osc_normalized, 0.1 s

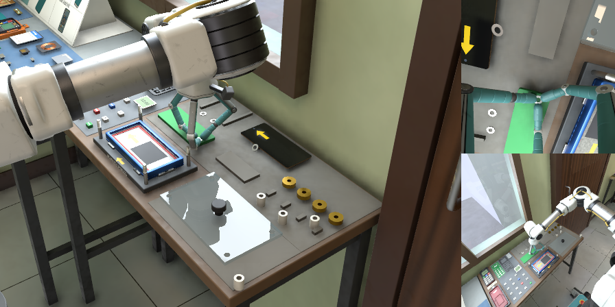R 554 57 -13, 0 0 -100, -98 17 0, 9, tips 0 -9 167, 10 6 168, -10 6 168. Base. Camera 42 -926 782, 42 69 -59, 86 -51 1

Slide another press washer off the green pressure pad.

[0.004, 0.001, 0.014, 0.000, 0.000, 0.000, 1.00, 0.000, 0.000, 0.000, 0.000, 0.000, 0.000, 0.000, 0.000, 0.000, 0.000, 0.000, 0.000]
